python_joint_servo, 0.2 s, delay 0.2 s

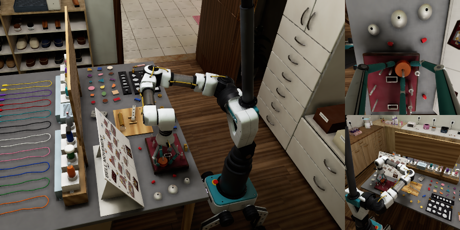R joints 111 20 -87 102 -83 94 -68, 483 52 46, 1 0 -100, 87 -49 1, 52, tips 0 -32 199, 28 17 199, -28 17 200. Torso joints 174. Base. Camera 758 982 1228, -23 -71 -67, -96 26 6
arm.servo_j([1.946, 0.346, -1.516, 1.773, -1.446, 1.639, -1.195])
arm.gripper.move(0.052)
arm.move_thumb(0.000, -0.032, 0.199)
arm.move_index(0.028, 0.017, 0.199)
arm.move_middle(-0.028, 0.017, 0.200)
torso.move(0.174)
base.move(0.000, 0.000, 0.000)

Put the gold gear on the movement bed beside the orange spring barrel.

arm.servo_j([1.965, 0.344, -1.500, 1.765, -1.424, 1.658, -1.196])
arm.gripper.move(0.053)
arm.move_thumb(0.000, -0.033, 0.200)
arm.move_middle(-0.029, 0.018, 0.200)
